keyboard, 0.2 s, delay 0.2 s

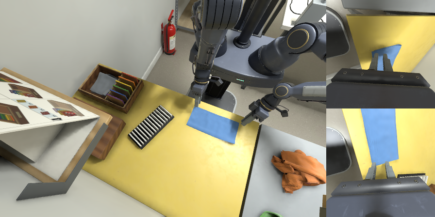R 156 743 371, -4 86 -50, -46 -46 -76, 26. L 383 752 262, -44 85 -30, -39 -48 -78, 14. Base. Camera 801, -4 91 42, 100 4 0

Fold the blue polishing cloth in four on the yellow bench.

R> d5 r11 s10 i2 e6 l2 z14 L> d5 r13 s7 i2 e2 l2
